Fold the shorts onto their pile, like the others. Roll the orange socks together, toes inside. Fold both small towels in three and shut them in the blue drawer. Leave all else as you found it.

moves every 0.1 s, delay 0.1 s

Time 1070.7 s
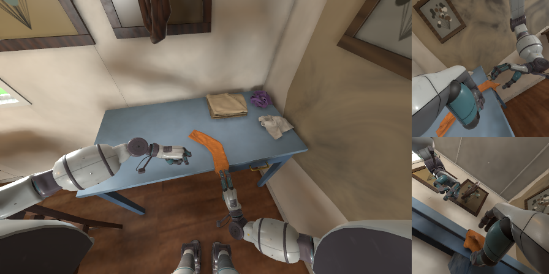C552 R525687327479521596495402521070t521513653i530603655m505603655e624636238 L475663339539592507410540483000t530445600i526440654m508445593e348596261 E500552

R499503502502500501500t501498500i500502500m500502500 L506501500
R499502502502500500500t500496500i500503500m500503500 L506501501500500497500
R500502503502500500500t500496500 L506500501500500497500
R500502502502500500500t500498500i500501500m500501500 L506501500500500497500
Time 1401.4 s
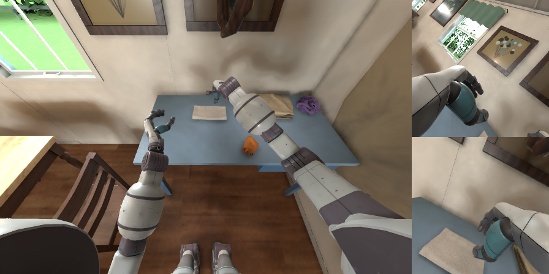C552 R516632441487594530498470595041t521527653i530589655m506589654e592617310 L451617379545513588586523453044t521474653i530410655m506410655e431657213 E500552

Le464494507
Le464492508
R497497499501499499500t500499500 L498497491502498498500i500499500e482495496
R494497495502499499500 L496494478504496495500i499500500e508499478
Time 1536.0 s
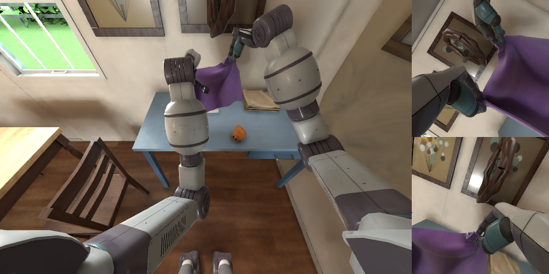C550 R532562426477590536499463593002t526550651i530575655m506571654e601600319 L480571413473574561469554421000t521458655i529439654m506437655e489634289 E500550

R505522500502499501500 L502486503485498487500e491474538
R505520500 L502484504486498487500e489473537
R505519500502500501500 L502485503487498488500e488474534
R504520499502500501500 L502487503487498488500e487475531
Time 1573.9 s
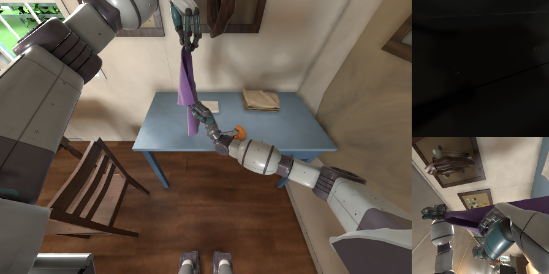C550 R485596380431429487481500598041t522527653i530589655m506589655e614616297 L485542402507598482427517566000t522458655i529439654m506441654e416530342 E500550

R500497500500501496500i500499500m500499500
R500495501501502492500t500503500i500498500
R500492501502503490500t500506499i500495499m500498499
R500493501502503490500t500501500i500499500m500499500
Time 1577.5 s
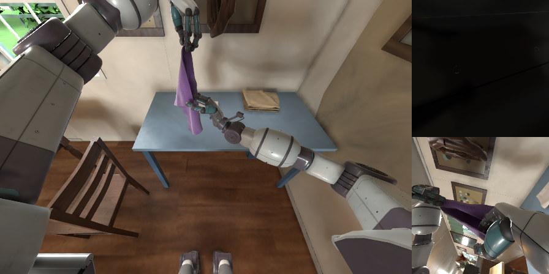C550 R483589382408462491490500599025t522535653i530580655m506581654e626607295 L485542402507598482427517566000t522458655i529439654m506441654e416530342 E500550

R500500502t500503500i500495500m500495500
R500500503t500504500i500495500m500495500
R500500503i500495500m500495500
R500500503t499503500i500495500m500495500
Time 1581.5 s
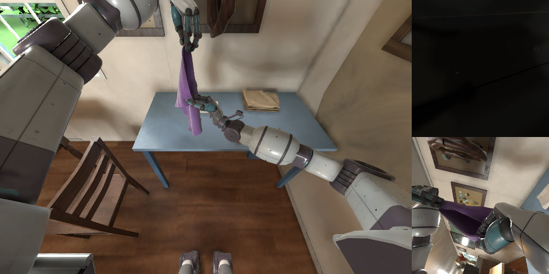C550 R483589384408463491490500599000t521545654i530564655m506562655e625606297 L485542402507598482427517566000t522458655i529439654m506441654e416530342 E500550

hold
hold
hold
hold
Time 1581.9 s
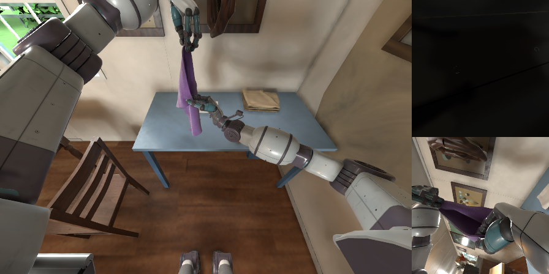C550 R483589384408463491490500599000t521545654i530564655m506562655e625606297 L485542402507598482427517566000t522458655i529439654m506441654e416530342 E500550

hold
hold
hold
hold
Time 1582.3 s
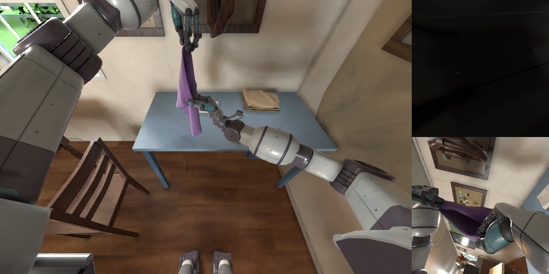C550 R483589384408463491490500599000t521545654i530564655m506562655e625606297 L485542402507598482427517566000t522458655i529439654m506441654e416530342 E500550

hold
hold
hold
hold
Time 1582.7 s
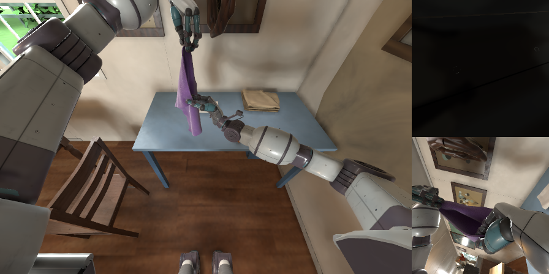C550 R483589384408463491490500599000t521545654i530564655m506562655e625606297 L485542402507598482427517566000t522458655i529439654m506441654e416530342 E500550

hold
hold
hold
hold
hold
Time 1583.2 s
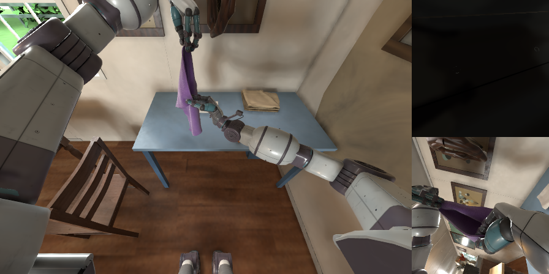C550 R483589384408463491490500599000t521545654i530564655m506562655e625606297 L485542402507598482427517566000t522458655i529439654m506441654e416530342 E500550

hold
R502500500500501497500 L499500500499496500500
R504500499500501494500 L498501499499493500500
R505500499501501492500 L496503499499490500500
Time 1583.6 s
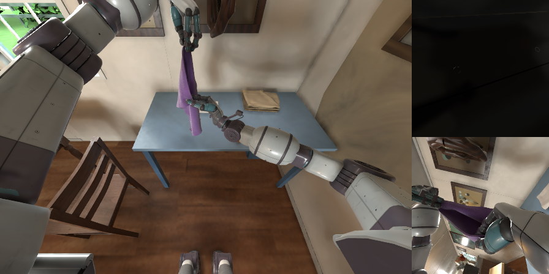C550 R483589384407464491490500600000t521545654i530564655m506562655e625606297 L485542402507598482426518565000t522458655i529439654m506441654e415530342 E500550

R505499499501501492500 L496503498499489499500
R505499499501501492500 L495503498499488499500
R506500499501501491500 L495503498499488499500
R507499499501501490500 L495504498499487500500e474505490
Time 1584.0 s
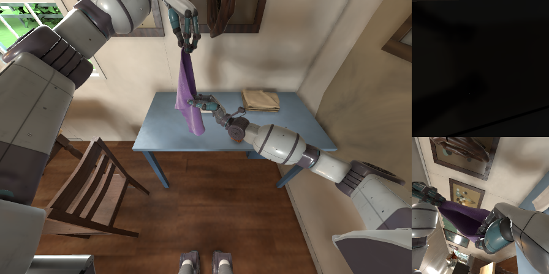C550 R485590384404474492492500600000t521545654i530564655m506562655e629605295 L483543401510598481417519553000t521458655i529439654m506440654e408533340 E500550

R508499498501500490500 L495504497499486499500
R508499497501501490500 L494504496499486499500
R508499498502501489500 L493504496499486499500
R507500496501501489500 L493505496499485499500
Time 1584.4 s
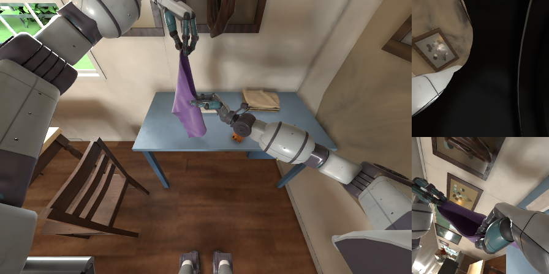C550 R488590384401487493493500600000t521545654i530564655m506562655e632604292 L481545400514597482409520537000t521458655i529439654m506440654e398535335 E500550

R509497498502501488500 L493505496499484499500
R509498497501501488500 L493505495498484499500
R510497498502501488500 L492507494498484499500e471505482
R510497497501501488500 L492507494499484499500
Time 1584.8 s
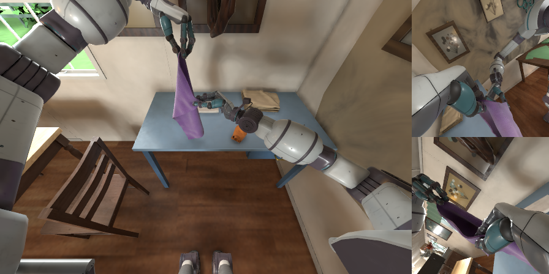C550 R491590382400504495495499600000t521545654i530564655m506562655e634605288 L479547398518597484403520516000t521458655i529439654m506440654e387539330 E500550

R511496497502501488500 L491507494499483499500
R510497496501501487500 L491508493498483499500
R511496497502501487500 L490509493498482499500
R511495497502501487500 L491508492499482499500
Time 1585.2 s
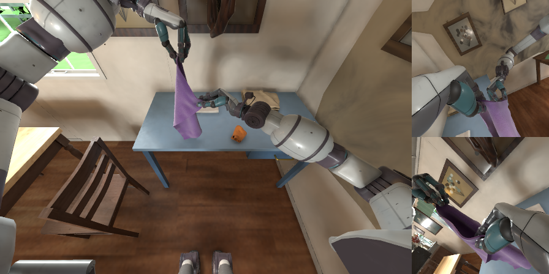C550 R495590382402521497496498600000t521545654i530564655m506562655e638601287 L476550397522597486402521493000t521458655i529439654m506440654e376541322 E500550

R511495497501501487500 L490509492499482499500e471500475
R510493497501501487500 L491510491499483499500
R510493497501501486500 L491510491499483499500
R509493497502501486500 L492512490499482499500
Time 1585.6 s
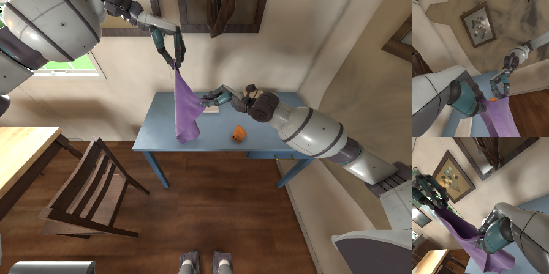C550 R500589380407538499498496600000t521545654i530564655m506562655e642595288 L472554393526596490407521469000t520458655i529439654m506440654e364541313 E500550

R509493497502501486500 L492512490498482500500
R509492497502501487500 L492513489498482500500
R508492496501501487500e504480509 L493512490499482499500
R507492497501502487500e503480510 L494512490499482499500
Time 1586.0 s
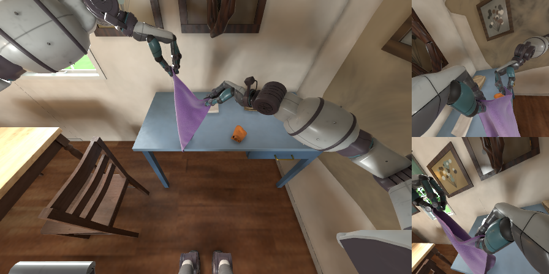C550 R504587379416554502499494600000t521545654i530564655m506562655e644588290 L469559389528596494418520446000t520458655i529439654m506440654e356542303 E500550

R506491497501501487500e501482511 L494512489499483499500
R505492497501501487500e499484512 L495512489499483500500
R505492497501501487500 L496513489499483500500
R504492497502501487500 L497512490499483500500e490494485
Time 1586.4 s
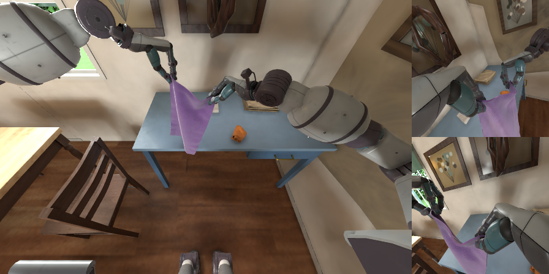C550 R507584378427568505500492600000t521545654i530564655m506562655e645581294 L467564386530595499434520428000t519458655i529439654m506440654e349541294 E500550

R504492496502501487500 L497512490498484500500
R503494496501501487500 L498511490498484500500
R502493497501501488500 L499511490499484500500
R501494497501501488500 L499511490499485500500
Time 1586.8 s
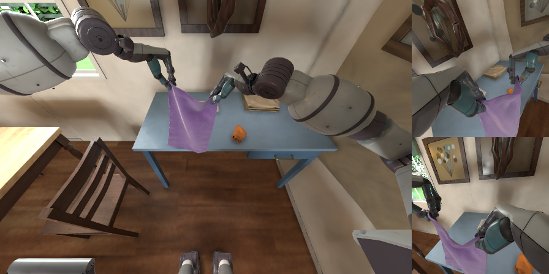C550 R509582377440579508500490600000t521545654i530564655m506562655e643576299 L466568382530595503452518414000t519457655i529439654m506440654e346539289 E500550

R501494496501501488500 L500510490499485500500
R501495496501501489500 L500509491499486500500
R500495496501501490500 L500508491499486500500
R500497496501501490500 L500508492499487500500
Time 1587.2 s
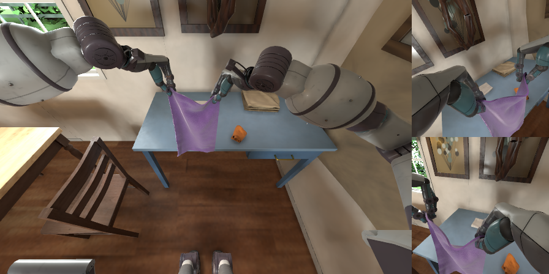C550 R511580376453587510500488599000t521545654i530564655m506562655e640571304 L466573378529595508471517406000t519457654i529439654m506439654e345540288 E500550

R500496496501501490500 L501507492499487500500
R500497497501501490500 L501507493499488500500e503499505
R500496497501501491500 L501506493499489500500
R500498497500501492500 L501506493499490501500
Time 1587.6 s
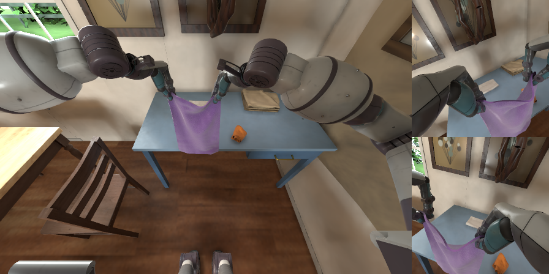C550 R511579374465593512500487599000t521545654i530564655m506562655e637568309 L466576375528595512488515402000t518457654i529439654m506439654e345541288 E500550

R499497496500500493500 L502506493499491501500
R499499498500500495500 L501504496499494501500
R500499499
hold
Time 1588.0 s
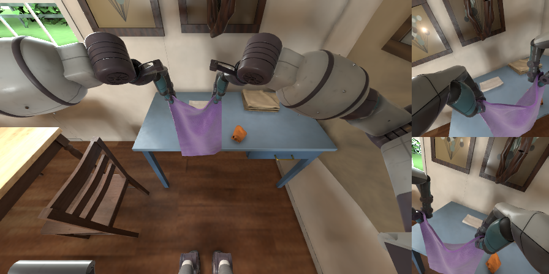C550 R511578373473596513499486599000t521545654i530564655m506563655e634565313 L466578372526596514500514401000t518457654i529439654m506439654e347541290 E500550

hold
hold
hold
L500499501
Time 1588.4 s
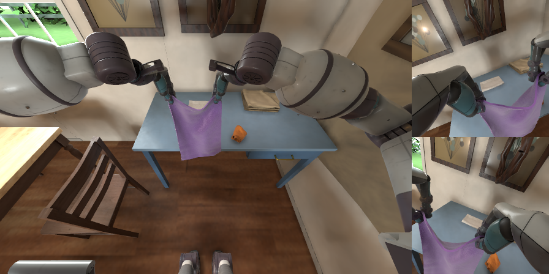C550 R511578373474596513499486599000t521545654i530564655m506563655e634565313 L466578372526596513501514401000t518457654i529439654m506439654e347541291 E500550

hold
hold
hold
hold
